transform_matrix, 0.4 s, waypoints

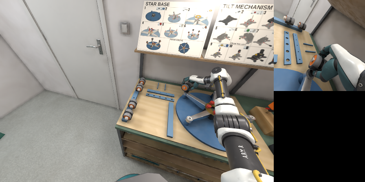R 616 -542 136, 28 13 -95, 86 40 31, 46, tips 14 17 124, 22 78 125, 4 78 125, -10 43 56, -22 42 51. Base. Head -13 35. Camera 137 -23 608, 72 -18 -67, -22 -98 2
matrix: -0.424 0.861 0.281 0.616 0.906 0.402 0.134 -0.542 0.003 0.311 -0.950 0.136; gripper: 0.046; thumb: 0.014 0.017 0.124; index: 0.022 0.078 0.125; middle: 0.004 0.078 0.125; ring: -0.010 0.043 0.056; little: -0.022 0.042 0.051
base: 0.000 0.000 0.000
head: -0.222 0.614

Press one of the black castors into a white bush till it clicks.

matrix: -0.423 0.868 0.260 0.616 0.906 0.404 0.128 -0.543 0.006 0.289 -0.957 0.134; gripper: 0.053; thumb: 0.014 0.013 0.123; index: 0.021 0.083 0.125; middle: 0.004 0.082 0.125; little: -0.021 0.041 0.051
